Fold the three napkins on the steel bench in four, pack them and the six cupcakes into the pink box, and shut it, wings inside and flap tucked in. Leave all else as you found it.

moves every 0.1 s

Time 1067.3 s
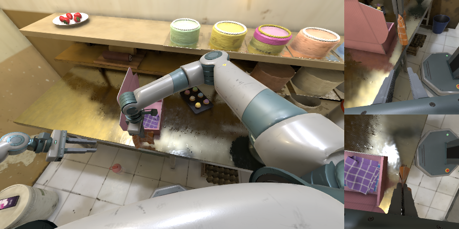C555 R462658326500600500496500400003e541569352 L403658311566571524534500406033e339572220 E488554

hold
L500499499
hold
hold
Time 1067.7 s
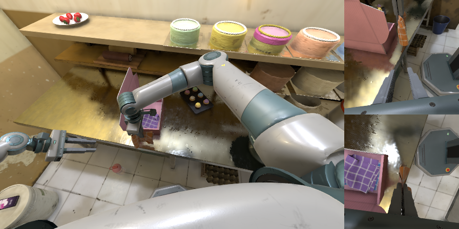C555 R461658326499600500496500400003e540569351 L403657311567570524534500406033e339572220 E488554

hold
hold
hold
R502499500 L502499499
hold
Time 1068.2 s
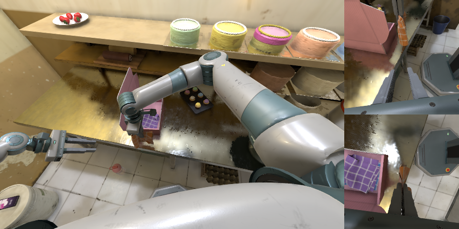C555 R461658327499600500496500400003e540570351 L403658311567570524534500406033e339572220 E488554

hold
R502498499
hold
R502499500
R501500505
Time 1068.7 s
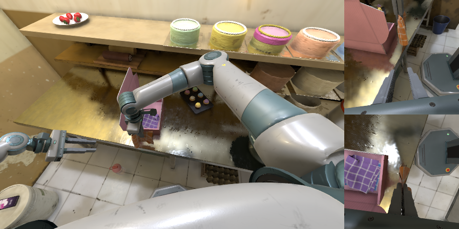C555 R461658327499600500496500400003e541569352 L403658311567570524534500406033e339572220 E488554

R501502511499500500500
R501503519498500500500
R501504524497500500500
R500505527496500500500
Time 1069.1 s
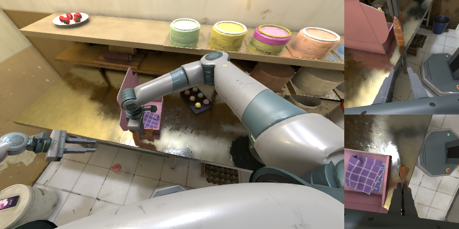C555 R461659332500600498496498400003e542570352 L403658311567570524534500406033e339572220 E488554

R500505529496500501500
R500506529496500501500
R501506528496501501500e501505499
R501507526496501500500e498503499
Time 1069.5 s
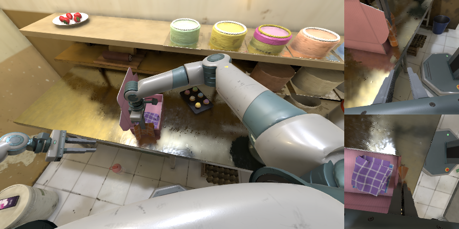C555 R461661342499600492496492400003e544572352 L403658311567570524534500406033e339572220 E488554

R501508524496500500500
R501509523495500500500
R501510522495500501500
R502511522495500501500
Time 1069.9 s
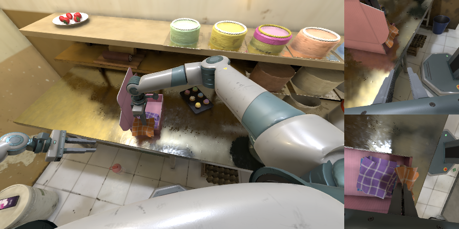C555 R461664350500599486496486401003e543574351 L403657311567570524534500406033e339572220 E488554

R502511522495500501500
R502511520495500500500
R502511519496500500500
R501512517497500500500
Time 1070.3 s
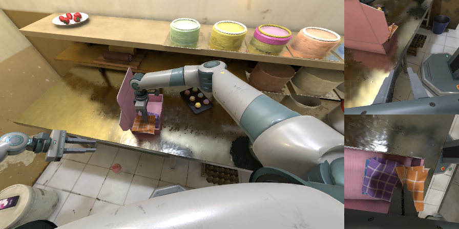C555 R461668357499598480496480402003e541578349 L403657311567570524534500406033e339572220 E488554

R501512516497500501500
R502512516
R502512516498500500500
R502512514498500500500
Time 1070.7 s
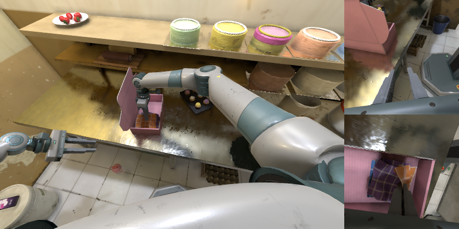C555 R461673363499597477496477403003e537581348 L403657311567570524534500406033e339572220 E488554

R502511513
R502510512499500500500
R502510510499500500500
R502509508
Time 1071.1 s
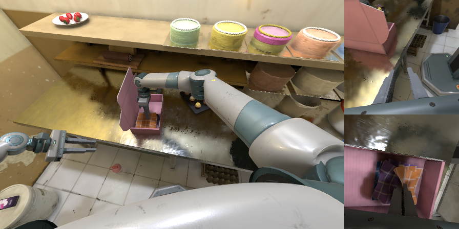C555 R461677368499597474496474403003e533584346 L403657311567570524534500406033e339572220 E488554

R502508507499500500500
R501507506
R501507505
R502506504
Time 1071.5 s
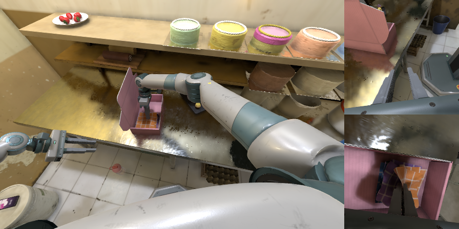C555 R461680370499596473496473404003e529586344 L403657311567570524534500406033e339572220 E488554

R502504503
R502502501499500501500
hold
hold
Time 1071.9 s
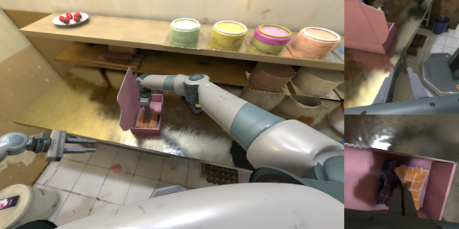C555 R461681371499596472497472404003e528587343 L403657311567570524534500406033e339572220 E488554

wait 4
R502498499
hold
hold
hold
R501500499499500500500
R501501499498500500500
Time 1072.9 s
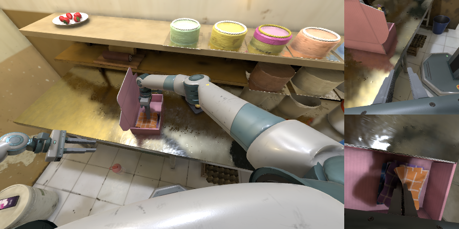C555 R461681371499596472497472404003e528587343 L403657311567570524534500406033e339572220 E488554

R501503499497500500500
R501503499498500500510
R501501501499500500508
R502499503500500500515
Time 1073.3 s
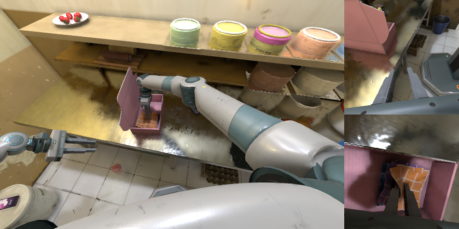C555 R461683372499595469496469405013e524588341 L403657311567570524534500406033e339572220 E488554

R502497506
R502496507
R502495508
R502495509501500500500
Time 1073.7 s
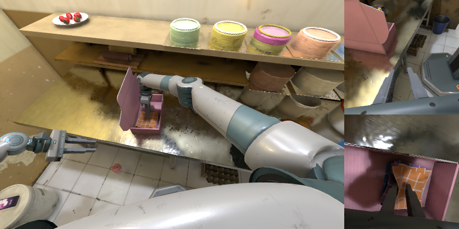C555 R461682375499595469497469405022e521588340 L403657311567570524534500406033e339572220 E488554

R502494510503500500500
R502493510504500500500
R502492510505500500500
R503491509505500500503
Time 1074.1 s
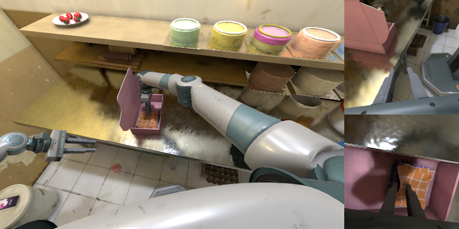C555 R462680379499596473497473404024e520586340 L403657311567570524534500406033e339572220 E488554

R503489508506500500500
R504486507506500500500e512488510
R504483507506500500500
R504480506506500500505
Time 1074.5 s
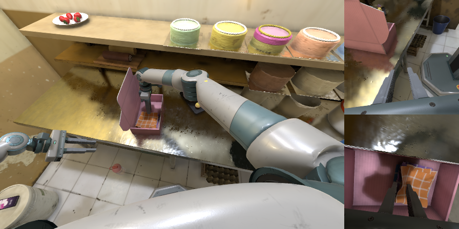C555 R462676382499598480497480402030e525583343 L403658310567570524534500406033e339572220 E488554

R505479504506501500500
R508476502507500500505
R512474501507500500500
R515473500507500500504
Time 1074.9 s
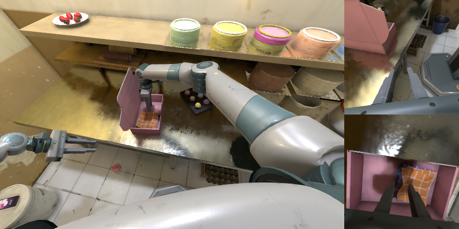C555 R465668383499599488496488401039e534577348 L403658310567570524534500406033e339572220 E488554

R517473499506500500500
R517475499506500500505e524479510
R515478498505500500500
R512483499504500500500
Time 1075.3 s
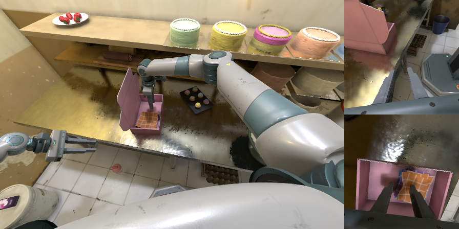C555 R469660383499600496496496400044e544569352 L403658310567570524534500406033e339572220 E488554

R508489499
hold
R502498499
hold
hold
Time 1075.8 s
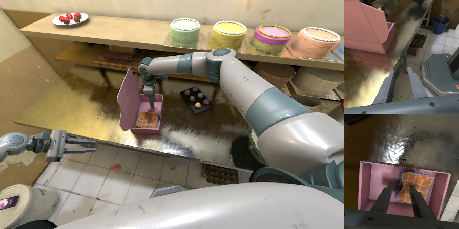C555 R471659383499600497496497400044e547567353 L403658310567570524534500406033e339572220 E488554

hold
R506497499501503500500
R511495499501506501503
R518493499502509501500
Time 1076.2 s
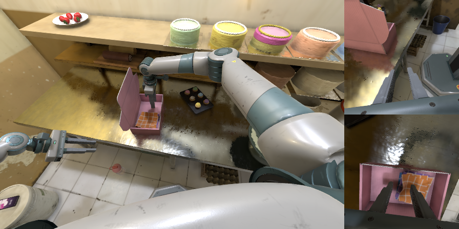C555 R473658383499600497492497400047e549567353 L403658310567570524534500406033e339572220 E488554

R521492499502510502500
R525491500503512502500
R527490500503513502503
R529489499504514502500
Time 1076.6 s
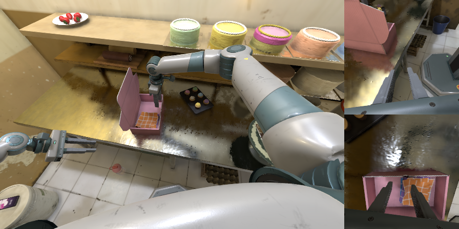C555 R480655383497600501478500402050e559565354 L403658310567570524534500406033e339572220 E488554

R531488499504515503500e534490501
R533489500504516503500
R534489500503517503500
R534489500503517503500
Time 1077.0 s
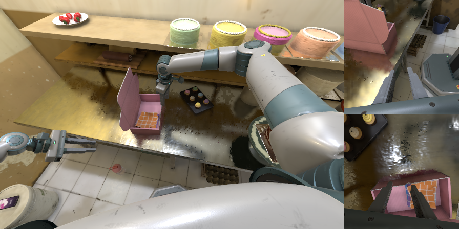C555 R491652384494600507460504408050e572562354 L403657310567570524534500406033e339572220 E488554

R534490501503517503504
R533491501503517503500
R533492501503517502500
R534492502503517502500e531494493
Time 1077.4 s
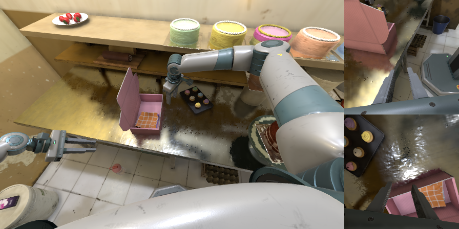C555 R502649384493599512443506418054e584560352 L403657311567570524534500406033e339572220 E488554

R536492503503517502500e531494492
R539493505502519503500e534495490
R541493506502520503503
R544493507502522504500 L502499499
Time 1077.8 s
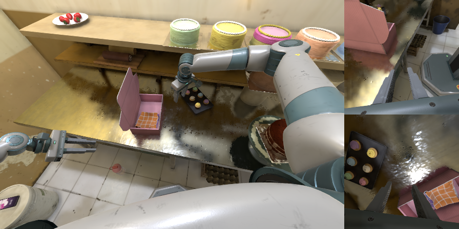C555 R514647386493598516426506433057e596558349 L402658311567570524534500406033e339572220 E488554

R544493507503522503503
R545493508503522503500
R545494508503522503500
R544494508502522503500e532496484
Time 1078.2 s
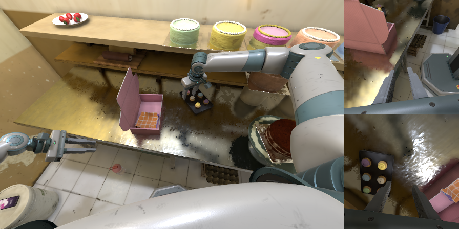C555 R529645390494597522411504455058e608558344 L403658311567570524534500406033e339572220 E488554

R543495508502521503500
R540494508502520503503
R537494508502518503500
R533495507502516503500
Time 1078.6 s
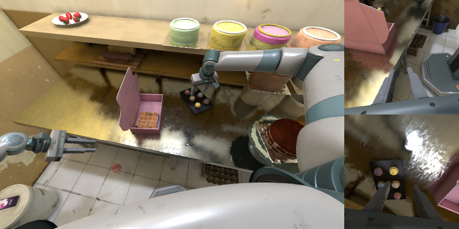C555 R542642393496597525403502477061e618557338 L403657311567570524534500406033e338572220 E488554

R530496506502514502500
R524497504502512501500
R518497503501509501500
R511498502501506501500
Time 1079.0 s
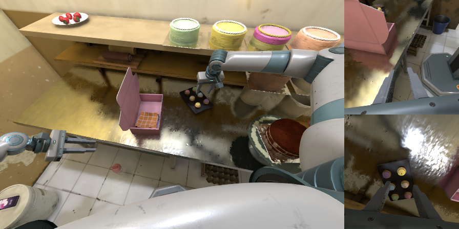C555 R550642395497596527401500490061e623557335 L402657311567570524534500406033e338572220 E488554

hold
hold
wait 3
R500500498
hold
